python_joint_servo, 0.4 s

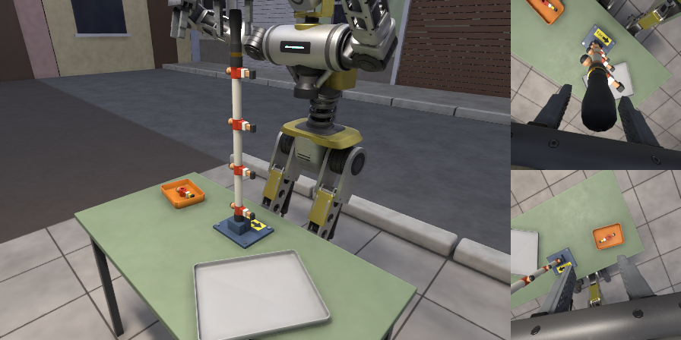R joints 130 64 -85 116 113 -112 -114, 344 -273 1212, 23 -5 -97, -17 -99 1, 55. L joints 126 15 -84 89 -54 104 -70, 345 7 1223, 0 0 -100, -48 88 0, 62. Torso joints 425. Base. Camera 859 662 1224, -61 -68 -41, -75 67 1
right.servo_j([2.262, 1.109, -1.482, 2.029, 1.967, -1.954, -1.988])
right.gripper.move(0.055)
left.servo_j([2.203, 0.255, -1.471, 1.561, -0.948, 1.807, -1.227])
left.gripper.move(0.062)
torso.move(0.425)
base.move(0.000, 0.000, 0.000)

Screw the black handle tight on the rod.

right.servo_j([2.262, 1.108, -1.482, 2.029, 1.967, -1.954, -1.986])
left.servo_j([2.214, 0.356, -1.568, 1.509, -0.973, 1.818, -1.417])
